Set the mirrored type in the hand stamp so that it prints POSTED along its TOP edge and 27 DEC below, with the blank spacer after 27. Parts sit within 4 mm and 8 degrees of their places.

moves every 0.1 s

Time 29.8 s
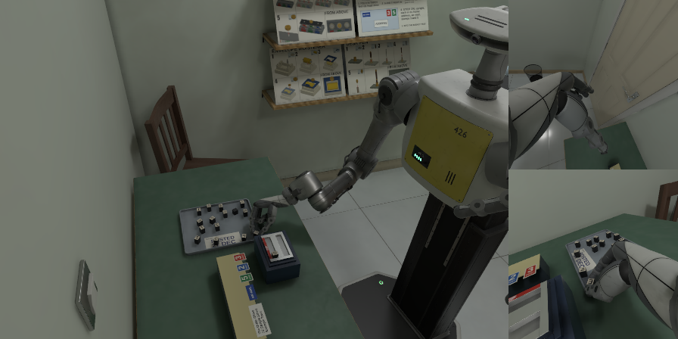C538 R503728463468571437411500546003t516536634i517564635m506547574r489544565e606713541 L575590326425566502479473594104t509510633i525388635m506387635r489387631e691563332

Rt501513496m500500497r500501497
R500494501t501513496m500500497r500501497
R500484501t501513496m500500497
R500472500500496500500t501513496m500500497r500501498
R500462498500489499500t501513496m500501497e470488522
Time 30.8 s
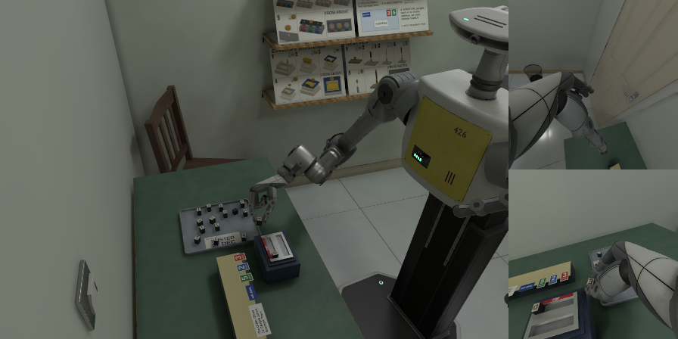C538 R506705456490571430401502516004t516536634i517564635m507549568r489547560e584704553 L575590326425566502479473594104t509510633i525388635m506387635r489387631e691563332

R509486473500481499500t501513496
R510491470500481499500t501513496
R511495467500481498500t501513496
R511499467500483498500t501513496
R510503468499486499500t501513496
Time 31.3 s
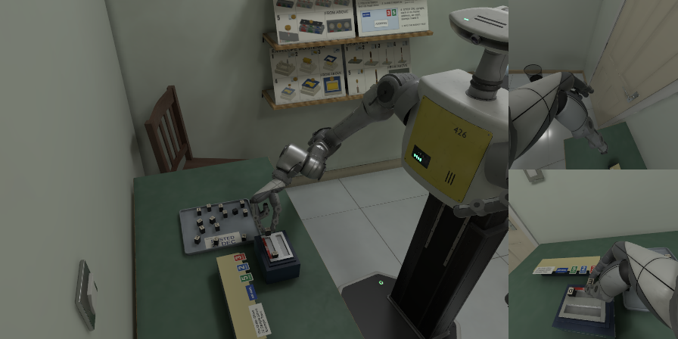C538 R512701440514572432401505484004t516536634i517564635m507549568r489547560e568698552 L575590326425566502479473594104t509510633i525388635m506387635r489387631e691563332

R509506473499490499500t501513496e485497488
R507507481t501513496
R505505490500498500500t501513496
R503503496t501513496
Rt501513496
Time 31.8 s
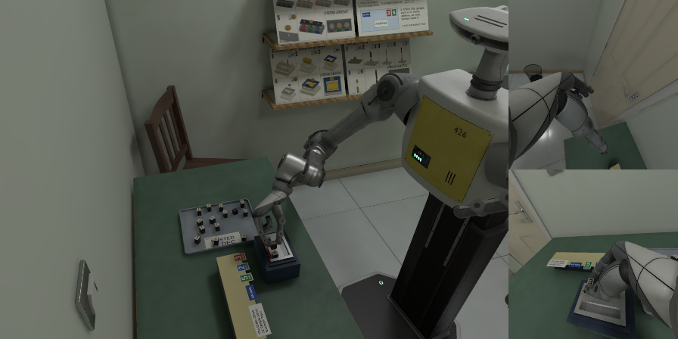C538 R515704431521571433403505475004t516536634i517564635m507549568r489547560e565698547 L575590326425566502479473594104t509510633i525388635m506387635r489387631e691563332

Rt501513496
Rt501513496
R500500501500500498500t501513496
R500502501501501496500t501513496
R499503501501501495500t500513496
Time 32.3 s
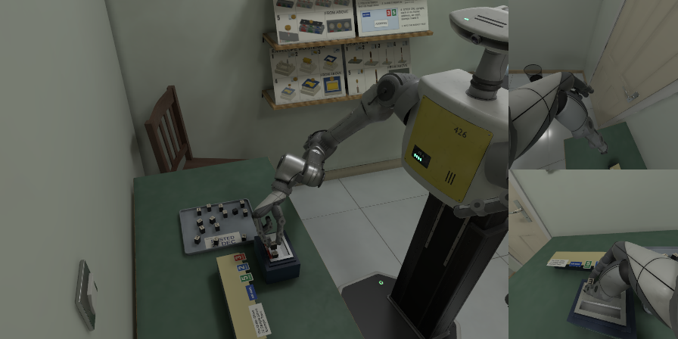C538 R515705431523571433403508476004t516536634i517564635m507549568r489547560e564698547 L575590326425566502479473594104t509510633i525388635m506387635r489387631e691563332

R499505500501501495500t500513496
R499505500501500495500t500513496
R500505499501500496500t500513496
R500504500501500498500t500513496
R501504500t500513496
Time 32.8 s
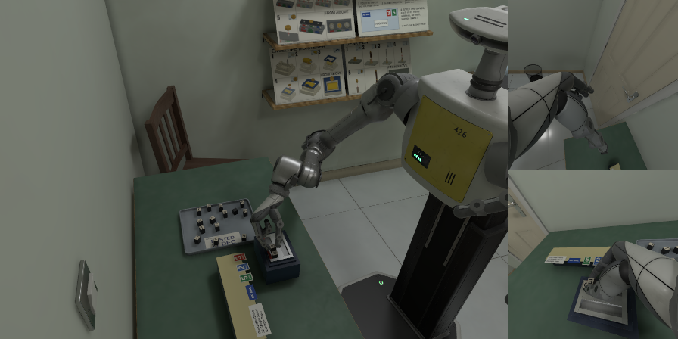C538 R514708430528570434404516476004t516536634i517564635m507549568r489547560e563697546 L575590326425566502479473594104t509510633i525388635m506387635r489387631e691563332

R501503501t500513496
Rt500513496
R500500501t500513496
R498500500t500513496
R498501500499500502500t500513496
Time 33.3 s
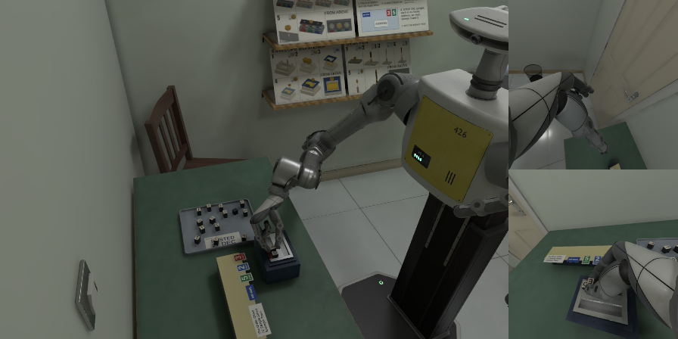C538 R514709430528570435404516476004t516536634i517564635m507549568r489547560e563698545 L575590326425566502479473594104t509510633i525388635m506387635r489387631e691563332

R501501501499500505500t500513496
R504503502498500507500t500513496
R504504502497500509500t500513496
R504504502497500508500t500514496
R503504502498501506500t500514496
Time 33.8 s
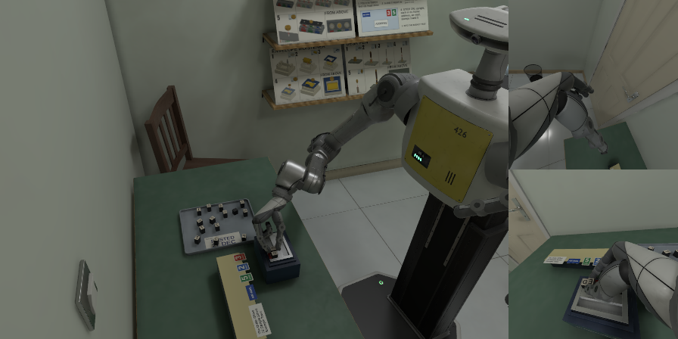C538 R515710431520571432403504476004t516536634i517564635m507549568r489547560e569701546 L575590326425566502479473594104t509510633i525388635m506387635r489387631e691563332

R502503501499500504500t500514496
Rt500513496
Rt500513496
Rt500513496
R501499501t500513496
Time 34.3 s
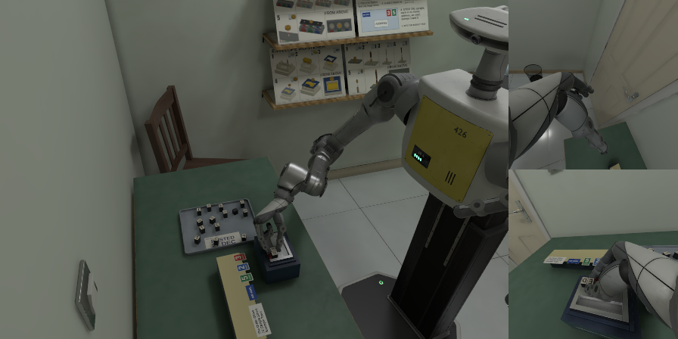C538 R515711431517571432403500476004t516536634i517564635m507549568r489547560e571702546 L575590326425566502479473594104t509510633i525388635m506387635r489387631e691563332

Rt500507498i501493498
Rt500501500i500499500
Rt500499500i500501500
hold
Rt500499500i500500499
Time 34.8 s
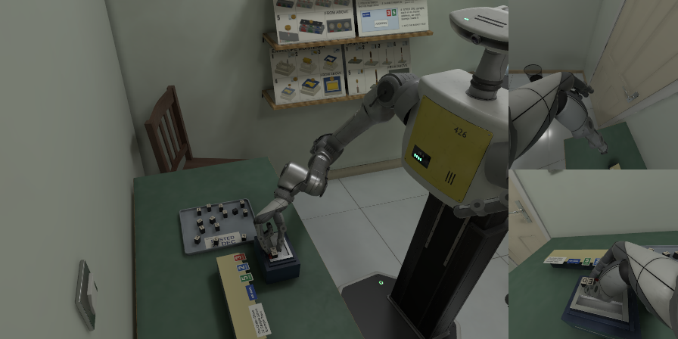C538 R515711431517571432403500476007t516535634i517566635m507549568r489547560e571702546 L575590326425566502479473594104t509510633i525388635m506387635r489387631e691563332

Rt500499500i500501500
Rt499496500i499504500
hold
Ri500503500m500499503r500499503
Rm500500505r500497507
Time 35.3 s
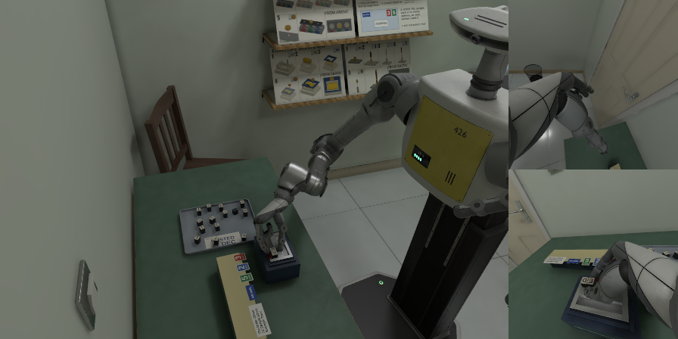C538 R515711431517571432403500476012t515531634i516570635m507548568r489547561e571702546 L575590326425566502479473594104t509510633i525388635m506387635r489387631e691563332

R500499501t500499500i500501500m500499508r500497507
Rr500498506
R500495501m500501504r500499504
R500489501m500500502r500500503
R498482502m500500502
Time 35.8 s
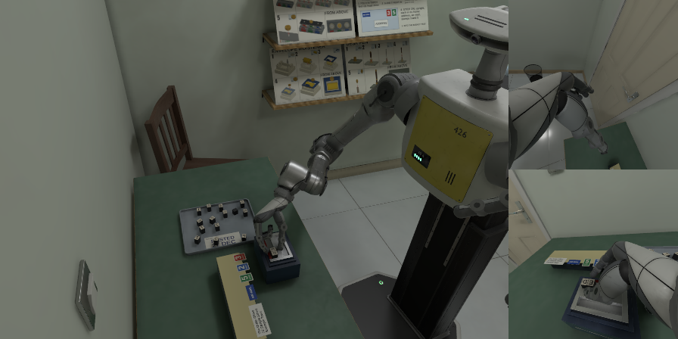C538 R515709431517571432403500476014t515530634i516572635m507548577r489543570e571701546 L575590326425566502479473594104t509510633i525388635m506387635r489387631e691563332

R495475503501498500500m500500502
R485476508504492501500m500500502
R469482515508483503500m500500502
R458490520511476505500
R453495522513472507500m500500501
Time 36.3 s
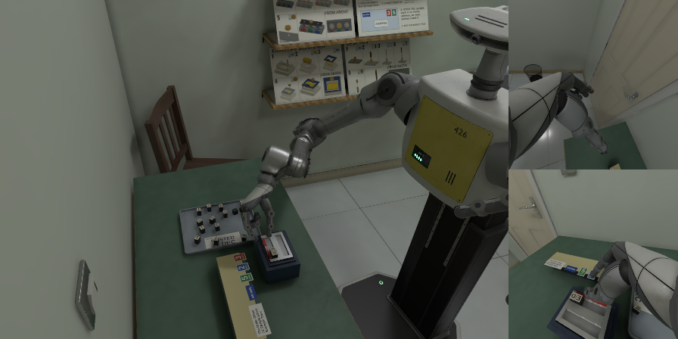C538 R507701434525576441408500461013t515530634i516572635m507547579r489544571e551683554 L575590326425566502479473594104t509510633i525388635m506387635r489387631e691563332

R453500522513471508500
R455502522512470510500
R458505521511469512500
R459509520510469513500
R461514519509471513500
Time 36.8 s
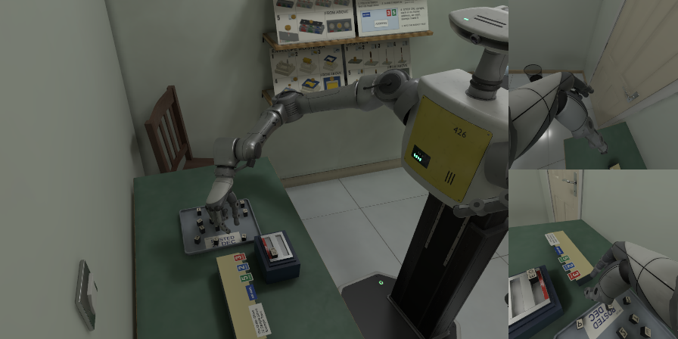C538 R482704447532592478445500416013t515530634i516572635m507547580r489544571e530657551 L575590326425566502479473594104t509510633i525388635m506387635r489387631e691564332

R464519518507473513500
R470523515505477512500
R476524513503482510500
R483522510502488507500
R489517507502493504500
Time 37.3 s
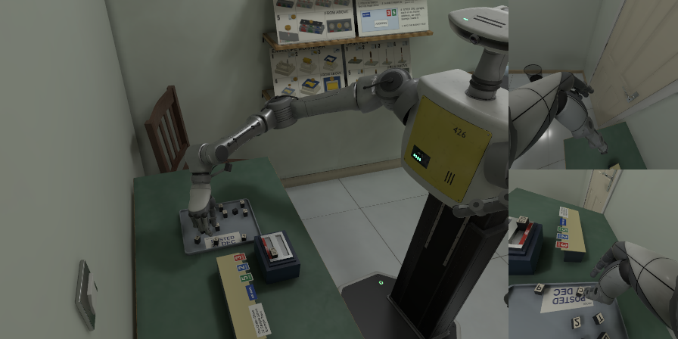C538 R467715454521598494478499403013t515530634i516572635m507547580r489544571e525657539 L575590326425566502479473594104t509510633i525388635m506387635r489387631e691564332

R494511504
R497505502
R500501502500500501500
R501499501
hold
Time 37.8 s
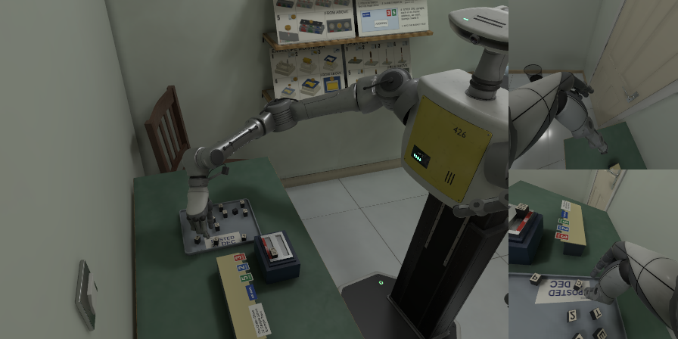C538 R465719456519598497482500402013t515530634i516572635m507547580r489544571e525658537 L575590326425566502479473594104t509510633i525388635m506387635r489387631e691564332

R504501499
R511506498500499500500
R514512498
R512516498500499500500
R507516499
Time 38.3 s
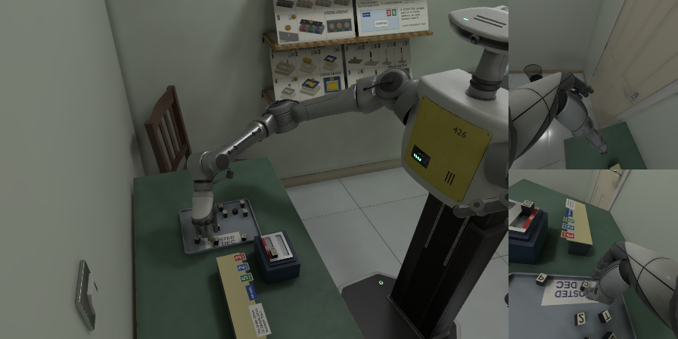C538 R469724455519598497483500401013t515530634i516572635m507547580r489544571e526660538 L575590326425566502479473594104t509510633i525388635m506387635r489387631e691564332

R504513500
R502508500
R501503500
hold
hold
Rt501503500i500497500
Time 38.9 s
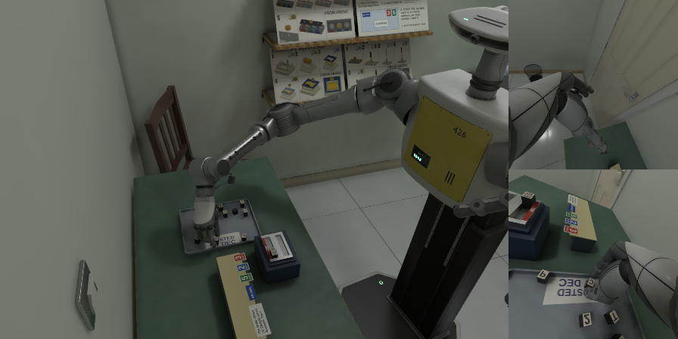C538 R469728454519598497483500401013t515530634i516571635m507547580r489544571e527662537 L575590326425566502479473594104t509510633i525388635m506387635r489387631e691564332

Rt501505500i500496500
Ri500496500
R501499501t500504500i500496500
Rt500504500i500496500
Rt501504500i501495500
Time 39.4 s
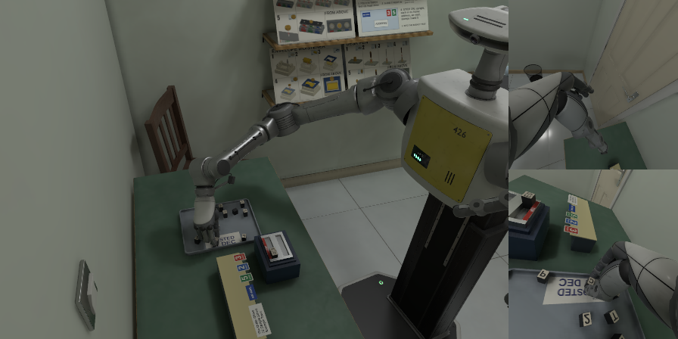C538 R469728454519598497483500401006t516535634i517567636m507547580r489544571e527662537 L575590326425566502479473594104t509510633i525388635m506387635r489387631e691564332

Rt500502499i500497499
Rt500507497i501492497m500500498r500500498
Rt501513495i502487495m500500496r500500497
Rt501514496r500500497
Rt501514496m500500497r500500497
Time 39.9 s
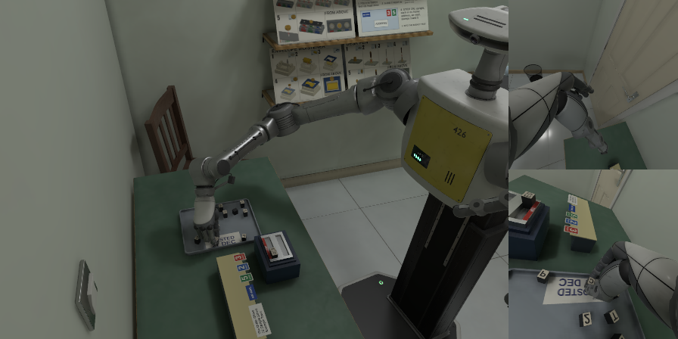C538 R469728454519598497483500401003t516536634i517564635m507547577r489544568e527662537 L575590326425566502479473594104t509510633i525388635m506387635r489387631e691564332

Rt501513496m500500497r500500497
Rt501513496m500500497r500500497
Rt501513496m500500497r500501497
Rt501513496m500500497r500501497
Rt501513496m500500497r500501497
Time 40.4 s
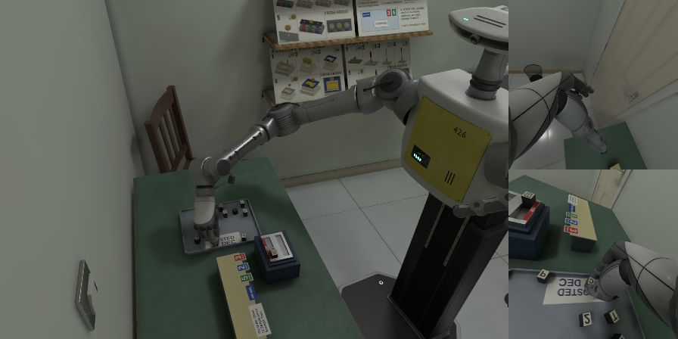C538 R469728454519598497483500401003t516537634i517565635m507548572r489545563e527662537 L575590326425566502479473594104t509510633i525388635m506387635r489387631e691564332

Rt501513496m500500497
R501499500t501513496m500500497r500501498
Rt501513496m500501498
Rt501513496m500501498r500501499
Rt501513496
Rt501513496
